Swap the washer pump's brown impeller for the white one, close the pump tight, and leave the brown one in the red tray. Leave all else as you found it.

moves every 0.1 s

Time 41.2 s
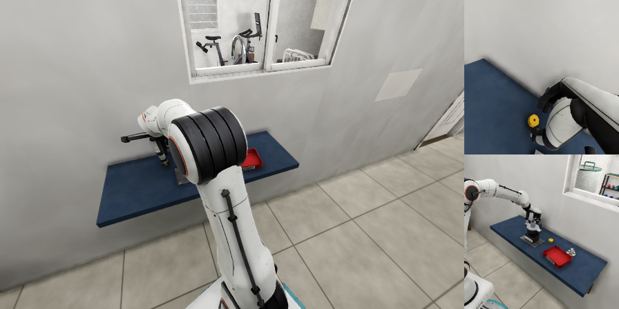C539 R417636415500600500463500593049t521531677i534601678m509602678r486557593l469556581e491539306

R514450495r500500501l500500503
R521451492499501500500l500500502
R527454490l501500502
R532458488
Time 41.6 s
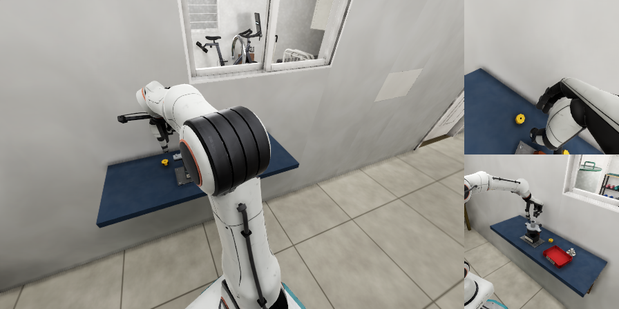C539 R425615412500600500463499593049t521531677i534602678m509602678r486557594l469556584e498535297

R537464486
R542470484
R545478483
R544488483
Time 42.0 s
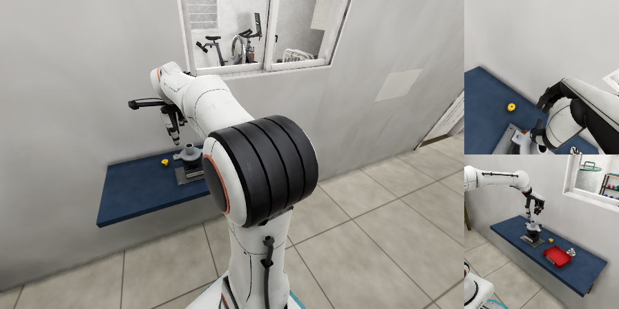C539 R442602406499600501463499593049t521531677i534602678m509602678r486557594l470556585e507532285

R537502486
R527515490
R514525495
R505526498
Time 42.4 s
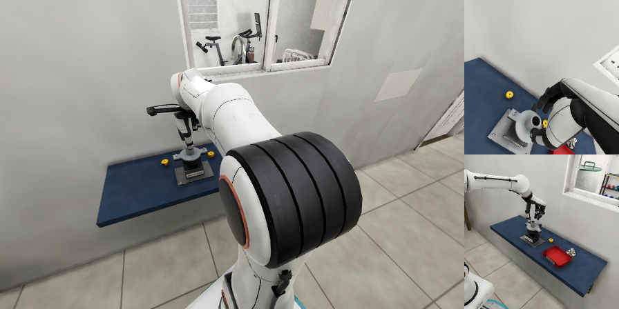C539 R453607402499600500463499593049t521531677i534602678m509602678r486557594l470556585e511532278

R501520499
R501511499
hold
R500500500
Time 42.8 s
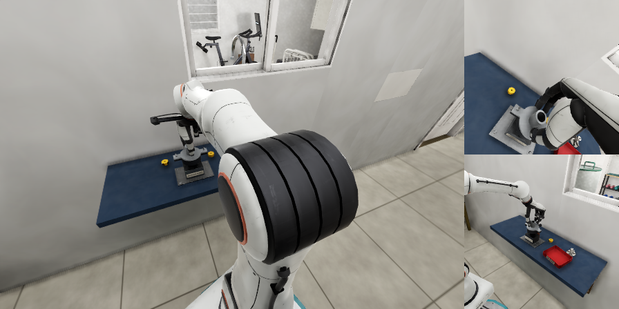C539 R454613401500600500463500593049t521531677i534602678m509602678r486557594l470556585e511532278

hold
hold
Rt500507500i500494500m500495500
Rt500512500i500489500m500489500
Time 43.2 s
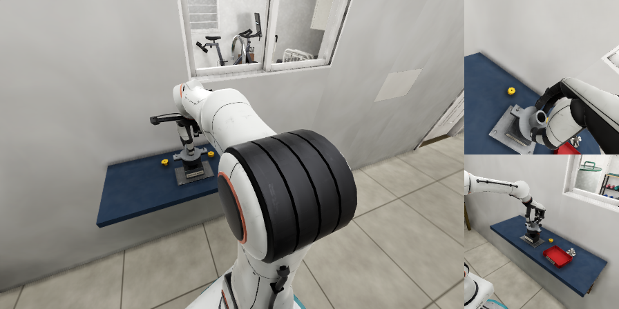C539 R454613401500600500463500593042t521535677i534598678m509599678r486557594l470556585e510532278

Rt500513500i500487500m500488500
Rt500513500i499487500m500488500
Rt500502499i499498499m500499499
R501500499t501510496i499497498m500498498r500500497l500500498
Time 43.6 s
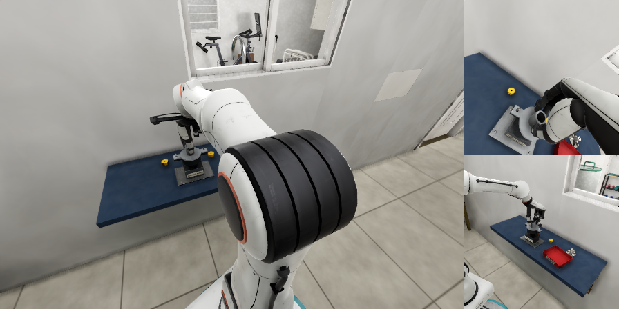C539 R454612401500600500463500593029t521541678i534590679m509591678r486557594l470556585e510532278

Rt502518494i498494497m500495497r500500496l500500496
Rt502519494i498491497m500492497r500500496l501500496
R500496500t502518495i498489497m500491497r500500496l501501496
R500490500r500500496l501501496
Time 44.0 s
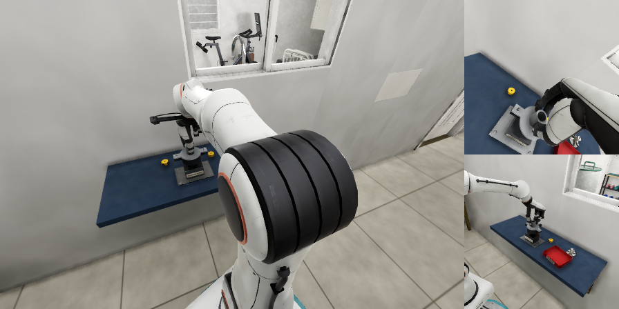C539 R454612401500600500463500593027t521543676i534591678m509591678r486557588l470557579e510532278

R500484499r500500496
R499478499r500501496l500501497
R492476496r500501496l500501497
R480475492
